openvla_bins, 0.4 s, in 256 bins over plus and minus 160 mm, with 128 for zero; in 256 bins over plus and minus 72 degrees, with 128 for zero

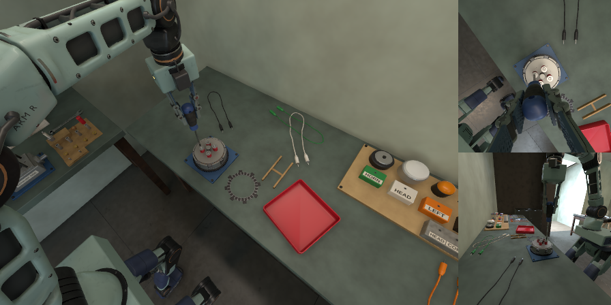R -115 -111 593, 8 52 85, 84 -49 23, 31. Base. Camera 689, -9 -53 -84

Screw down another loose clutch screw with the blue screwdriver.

128 127 128 121 79 52 42 128 128 128
